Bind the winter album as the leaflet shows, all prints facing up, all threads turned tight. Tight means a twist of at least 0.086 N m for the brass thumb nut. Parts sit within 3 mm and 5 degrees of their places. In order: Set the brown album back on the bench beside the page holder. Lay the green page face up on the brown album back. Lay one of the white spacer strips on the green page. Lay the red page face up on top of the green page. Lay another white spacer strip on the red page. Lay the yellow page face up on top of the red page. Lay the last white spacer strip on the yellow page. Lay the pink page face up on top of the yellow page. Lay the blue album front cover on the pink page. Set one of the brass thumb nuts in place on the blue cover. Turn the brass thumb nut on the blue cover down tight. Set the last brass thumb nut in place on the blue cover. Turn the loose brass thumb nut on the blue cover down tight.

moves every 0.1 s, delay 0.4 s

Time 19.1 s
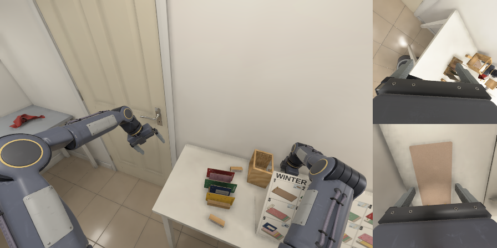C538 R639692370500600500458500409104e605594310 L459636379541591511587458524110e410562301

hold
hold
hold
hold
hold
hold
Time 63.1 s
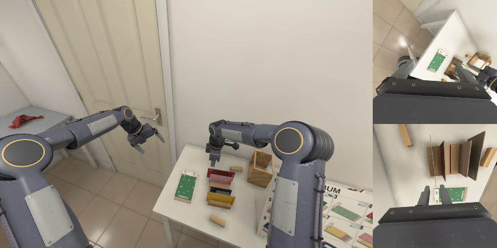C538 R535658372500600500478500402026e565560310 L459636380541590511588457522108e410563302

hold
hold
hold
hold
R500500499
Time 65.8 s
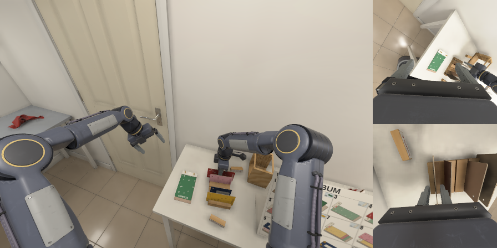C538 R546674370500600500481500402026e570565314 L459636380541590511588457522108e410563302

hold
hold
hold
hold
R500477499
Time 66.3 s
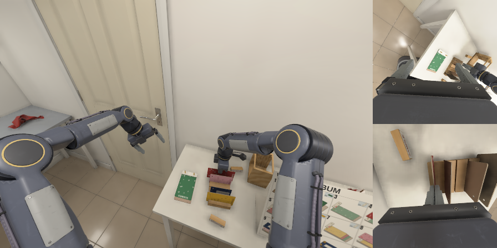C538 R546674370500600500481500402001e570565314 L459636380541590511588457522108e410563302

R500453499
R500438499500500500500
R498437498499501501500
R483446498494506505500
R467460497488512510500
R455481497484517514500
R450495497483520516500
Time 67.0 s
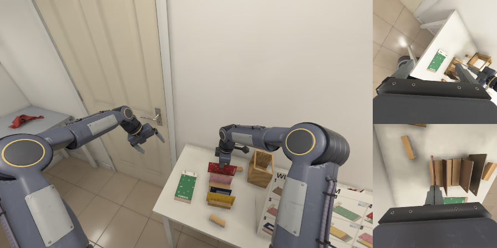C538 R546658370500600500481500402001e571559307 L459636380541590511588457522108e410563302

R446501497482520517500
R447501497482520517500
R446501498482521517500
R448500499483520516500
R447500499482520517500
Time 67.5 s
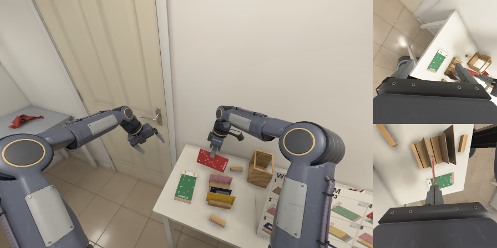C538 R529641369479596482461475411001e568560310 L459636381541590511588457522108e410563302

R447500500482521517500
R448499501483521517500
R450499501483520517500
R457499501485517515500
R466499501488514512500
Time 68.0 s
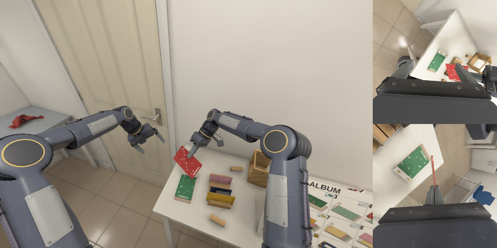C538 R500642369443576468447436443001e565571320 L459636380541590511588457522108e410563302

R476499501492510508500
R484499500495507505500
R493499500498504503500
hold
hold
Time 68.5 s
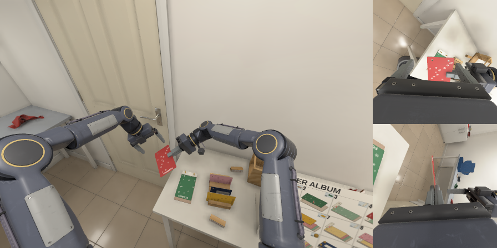C538 R476641370416548473456412482001e564580325 L459636380541590511588457522108e410563302

hold
hold
hold
hold
hold
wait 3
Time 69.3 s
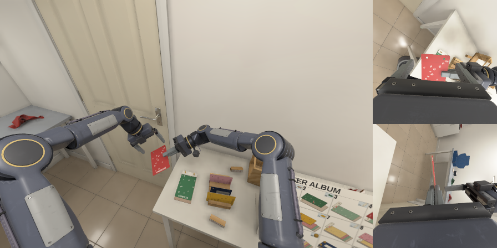C538 R472641370412542477459409489001e565582326 L459636380541590511588457522108e410563302

L507511500
L514522500500499501500
L513523500
L509515500
L504507500
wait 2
L500499499500500500462
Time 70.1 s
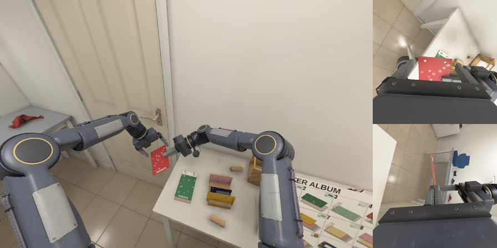C538 R472641370412542477459409489001e565582326 L463643381541591511588458523108e411565304

hold
hold
hold
hold
hold
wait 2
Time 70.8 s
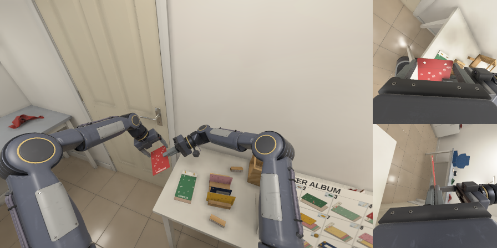C538 R472641370412542477459409489001e565582326 L464645381541591511588458523089e411566306

R501499498500500500525
hold
hold
hold
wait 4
R521490505
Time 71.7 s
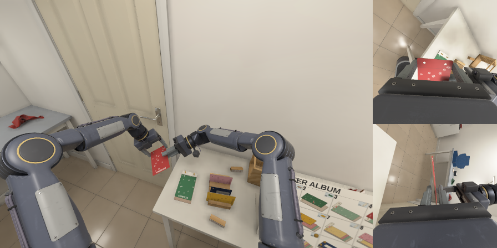C538 R472641370412542477459409489023e565582326 L464645381541591511588458523089e411566306

R543482509500500498506 L503501498500501501500
R559484509501501494500 L516510496500506505500
R563492504502502490500 L530521493500511509500
R567500502502503486500 L541530491500514512500
R567505499502503484500 L544533490500515514500
R567507498503502482500 L545534490500516514500
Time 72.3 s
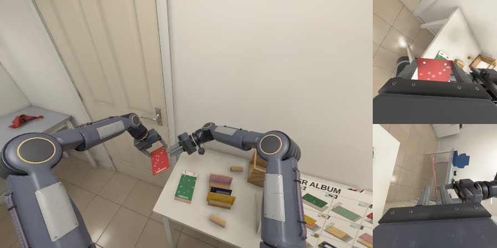C538 R481638372413543477458410489026e569580324 L464645381540591511588458523089e412566306

R568507497503502482500 L546534490500517514500
R568506498503503482500 L544534491501517514500
R569506498503503482500 L542536491501516514500
R567506498502503482500 L531536493500511510500
R568506498502503481500 L521536495500507507500
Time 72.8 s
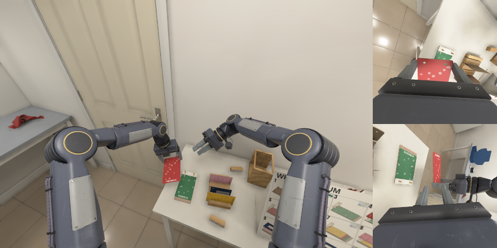C538 R515638373425564483437424488032e578569314 L484661377521598502598479499089e428570318

R567506498503503481500 L509528498
R568505498503503482500 L502519499
R568505498503503482500 L499509500500501500500
R568505498503503482500 L499503499500501500500
R568504498503503482500
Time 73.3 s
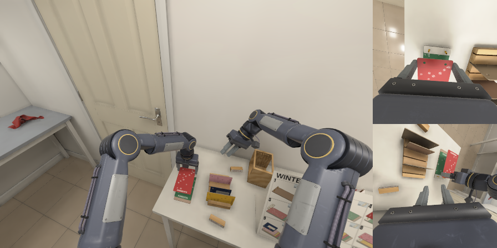C538 R551642373449586490415448490032e582562305 L502680373501600500597499476089e451581328

R564503498502503483500
R554503498502503485500
R545503498502502487500
R531501499502501491500
R522500499501501493500
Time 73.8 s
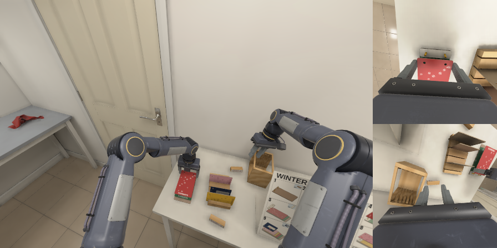C538 R588645372479598497402479493032e585560301 L503685373500600500597500474089e453584329

R511499499
hold
hold
R498499499
hold
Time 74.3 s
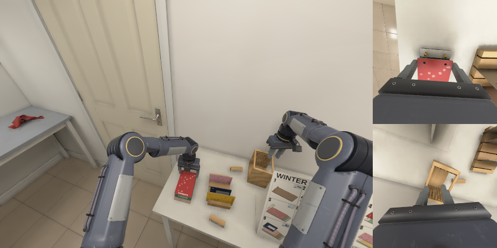C538 R610646371499600500400499497032e586561301 L503685373500600500597500474089e453584329

hold
R498499499 L499499499
R497499499 L498499499
hold
R498498499
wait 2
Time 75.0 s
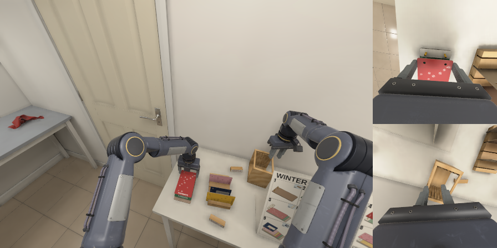C538 R611646371500600500400500497032e586561301 L503685373500600500597500474089e453584329

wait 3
L502500507
L504502513
L503502510
hold
hold
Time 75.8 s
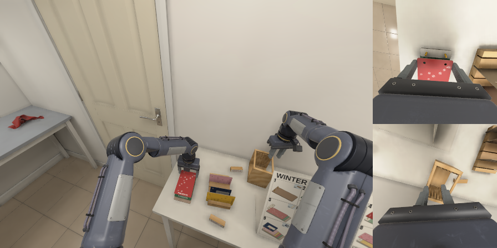C538 R610646371500600500400500497032e586561301 L503685373500600500597500474089e453584329

hold
hold
hold
L499500500
L499502500
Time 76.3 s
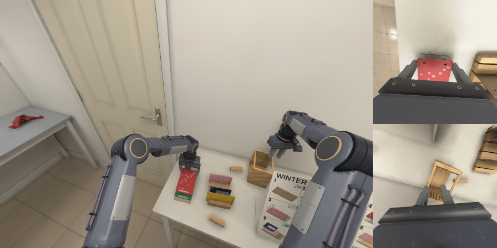C538 R610646371500600500400500497032e586561301 L504686377500600500597500474089e455587330

L499505499
L499506499
L499505499
L499505499
L499505499
L500505499
L500504499
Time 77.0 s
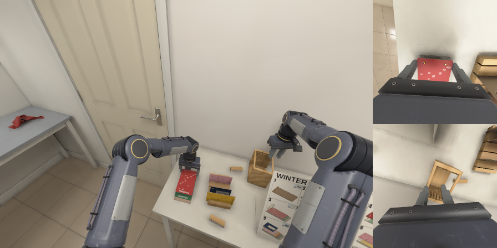C538 R610646371500600500400500497032e586561301 L504688377500600500597500474089e455588331

hold
hold
L499499499500500500515
hold
hold
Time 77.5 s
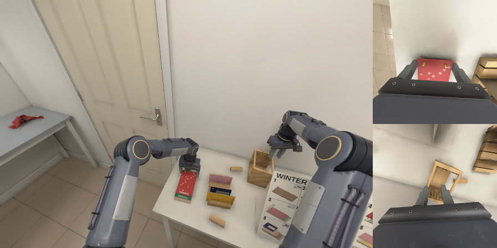C538 R610646371500600500400500497032e586561301 L504691377500600500597500474089e456590331

hold
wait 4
R499507499 L498477499500499499500
R499514499 L494455499500498498504
R499513499 L483445500501495495500
R499508499 L470449500500491492500
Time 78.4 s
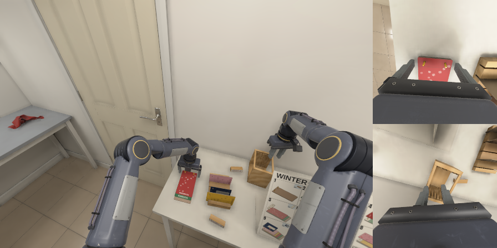C538 R610646371500600500400500497032e586561301 L504691377500600500597500474104e456590331

L460454500500488489500
L454457500500486488500
R499499498 L453459501500485487500
L453458502499485487500
L454459501499485487500
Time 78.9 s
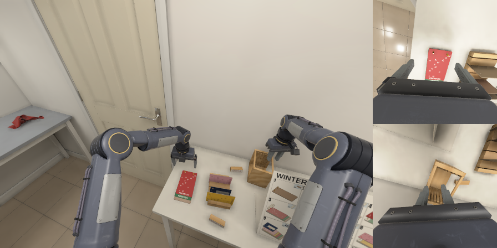C538 R610651372500600500400500497032e587563303 L496669378509600501598492484108e445577326

L455460501500486487500
L462466501500488489500
L470473501500490492500
L479481501500493494500
L486488500500496496500
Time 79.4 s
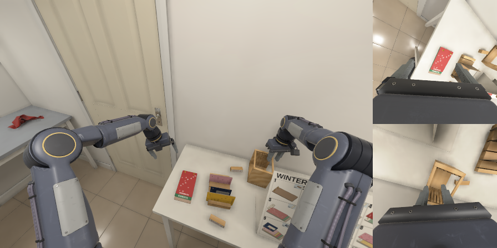C538 R610651371500600500400500497032e587563303 L472647379531595506594469511108e420566311

L493494500
L498497499
hold
hold
hold
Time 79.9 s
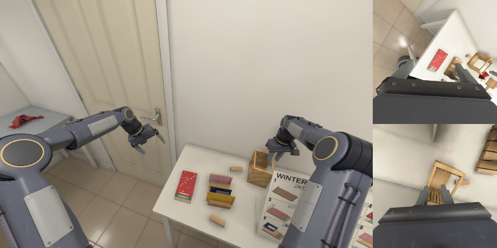C538 R611651372500600500400500497032e587563303 L459636380541590511587457523108e410562301

hold
R500499499
R501499499 L500500499
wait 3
B500498499
B500490495
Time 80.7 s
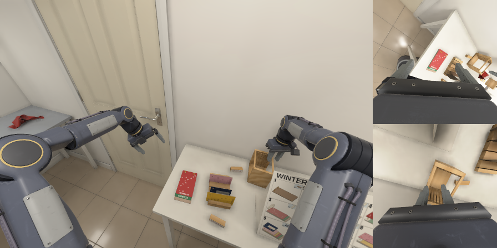C538 R611651372500600500400500497032e587563303 L459636380541590511587457523108e410562301

B500480489
B500469483
B500459478
B500451474
B499443470
B499438467
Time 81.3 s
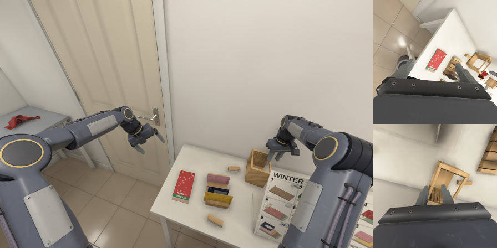C538 R611651372500600500400500497032e588563303 L459636380541590511587457523108e411562301

B498433464
B498432463
B498431462
R499499499 B499432463
B499435465
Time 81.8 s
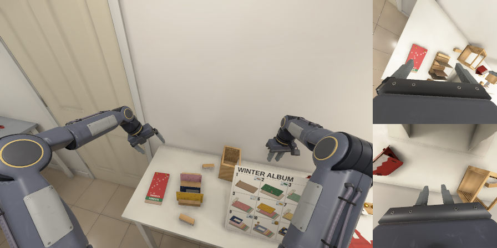C538 R611651371500600500400500497032e592563301 L459636380541590511587457523108e415562302

B499441468
B499447471
B500454475
B500464480
B500474485
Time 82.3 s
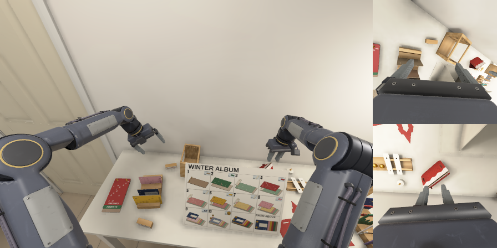C538 R611652371500600500400500497032e587563302 L459636380541591511588458523108e409562301

B500484491
hold
hold
hold
hold
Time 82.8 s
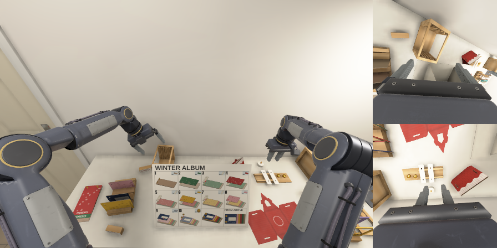C538 R610652372500600500400500497032e586563303 L458636380541591511588458523108e408562301

hold
hold
hold
R500517500
R501536500
